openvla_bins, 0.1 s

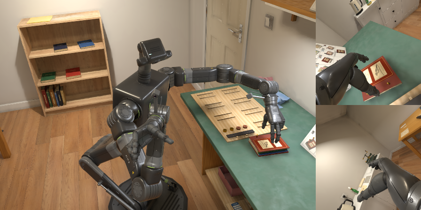R -17 128 887, 38 42 -82, -92 24 -30, 96, tips 15 -12 123, 21 106 124, 4 106 125, -13 107 122, -28 104 102. L 537 138 1405, 2 86 50, -13 -50 86, 96, tips 15 11 123, 24 -105 125, 6 -106 125, -10 -40 69, -21 -39 63. Base. Camera 955, -6 -86 -51

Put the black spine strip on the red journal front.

128 128 128 128 128 128 255 128 128 128 128 128 128 128 128 128 128 128 128 128 128 128 118 124 136 128 126 127 231 128 125 128 128 132 128 128 132 128 128 128 128 128 128 128 128 128 128
